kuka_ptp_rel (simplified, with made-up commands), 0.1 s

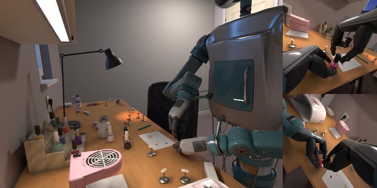R joints 43 21 -71 124 10 -90 54, 379 0 67, 0 0 -100, 91 42 0, 10, tips 14 30 124, 16 64 125, 6 45 63. L joints 0 26 -36 110 41 -21 44, 378 7 22, 0 -88 -47, -100 0 0, 11, tips 15 -28 124, 15 -64 125, 6 -45 62. Torso joints 265. Camera 668 566 339, -25 -95 -17, -96 26 -5

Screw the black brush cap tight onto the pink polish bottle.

R: PTP_REL {A1 2.95, A2 2.45, A3 -0.69, A4 -1.42, A5 8.39, A6 7.05, A7 -10.20}
R: GRIP(14.1)
R: SET_middle({middle_x 0.0, middle_y -0.2, middle_z 1.8})
L: GRIP(0.0)
